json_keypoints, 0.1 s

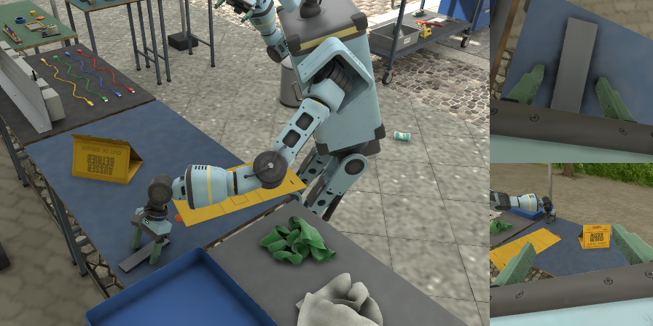R 334 -289 1245, 47 87 -15, 85 -41 34, 110. L 609 552 816, 31 30 -90, 71 -71 1, 75. Base. Camera 347 1428 1792, -3 -80 -60, -100 4 0
{"right": {"points": [276.6, -392.9, 1263.5, 278.3, -262.5, 1223.3, 388.8, -315.2, 1267.0]}, "left": {"points": [571.0, 515.6, 923.6, 642.3, 518.0, 816.1, 575.2, 585.2, 815.0]}, "base": [0.0, 0.0, 0.000]}

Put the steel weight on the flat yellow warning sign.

{"right": {"points": [276.7, -392.7, 1263.5, 278.3, -262.3, 1223.2, 388.8, -315.0, 1266.9]}, "left": {"points": [571.1, 515.9, 918.7, 628.2, 532.2, 810.9, 589.4, 571.1, 810.2]}, "base": [-0.2, 0.0, 0.000]}
